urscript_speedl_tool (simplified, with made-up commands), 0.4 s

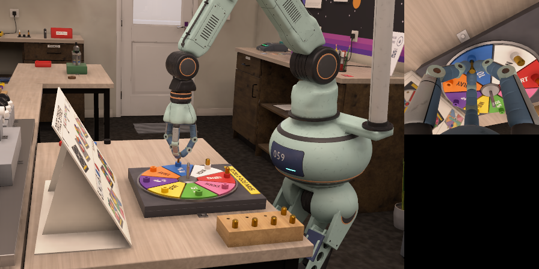R -47 421 1370, 0 100 0, 75 0 -66, 6, tips 0 -10 145, 10 6 145, -10 6 145. Base. Camera 500, 1 26 97, 100 -5 0

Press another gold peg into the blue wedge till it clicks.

speedl(in_tool([0.000, 0.000, 0.050, 0.00, 0.00, 0.00]), a=5)
rq_move(241)
set_thumb([0.000, 0.000, 0.000])
set_index([0.000, 0.000, 0.000])
set_middle([0.000, 0.000, 0.000])
set_base([0.000, 0.000, 0.000])
